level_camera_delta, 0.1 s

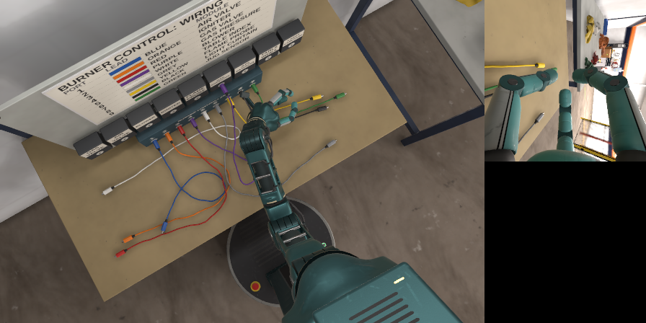R 145 1135 339, 69 39 61, 63 -73 -25, 25, tips 0 -21 152, 17 10 152, -19 11 152. Base. Camera 1281, 0 99 13, 100 0 0

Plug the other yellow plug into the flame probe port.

R521533512508528517501t500501500i500500500m500500500
